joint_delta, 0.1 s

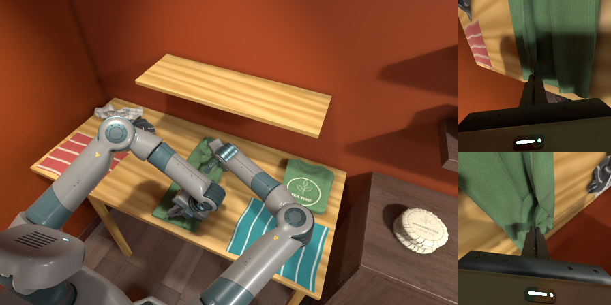R joints 98 28 -98 92 -102 45 -80, 775 -7 59, 50 48 -73, 29 70 65, 3. L joints 116 -9 -117 97 121 -100 96, 459 18 38, -6 66 -75, 7 -75 -66, 2. Torso joints 509. Base. Camera 43 -395 983, 62 27 -74, 41 -91 2

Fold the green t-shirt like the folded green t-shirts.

R465525511505499454499497 L484469482472503478498498 B500500500
